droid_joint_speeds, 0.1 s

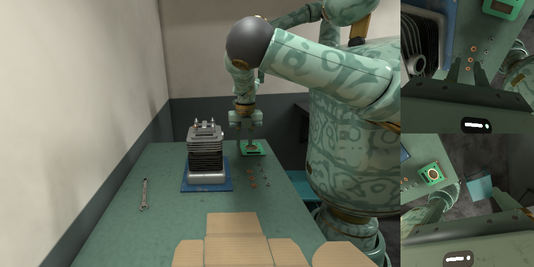R joints 31 142 -18 126 161 -85 35, 301 -411 297, 0 0 -100, 0 -100 0, 110. L joints 124 3 -114 109 -92 73 -6, 375 -28 124, 0 0 -100, -99 -15 0, 31. Torso joints 281. Base. Camera 380 678 458, 20 -90 -38, -98 -19 -6

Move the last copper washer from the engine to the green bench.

[0.00, 0.00, 0.00, 0.00, 0.00, 0.00, 0.00, 0.00, 0.35, 0.19, 0.23, -0.24, 0.34, 0.47, -0.63, 0.72, 0.000, 0.000, 0.000, 0.00]
